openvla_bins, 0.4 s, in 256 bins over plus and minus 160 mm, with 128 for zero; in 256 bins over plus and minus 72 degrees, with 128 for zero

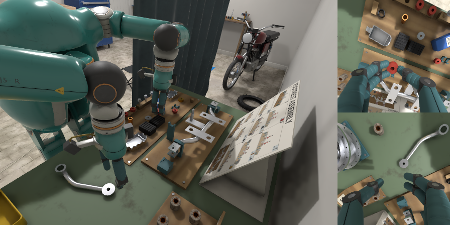R -126 143 435, -9 81 58, -51 -54 67, 43, tips 0 -31 146, 12 29 146, -12 29 147. L -28 -14 639, -10 81 57, 26 -53 80, 14, tips 0 15 146, 12 -17 147, -12 -14 146. Base. Camera 1346, 9 -81 -57

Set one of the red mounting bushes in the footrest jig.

128 128 128 128 128 128 87 128 128 128 128 128 128 128 128 128 198 145 115 129 130 129 0 128 126 127 128 130 127 128 129 127 128 128 128
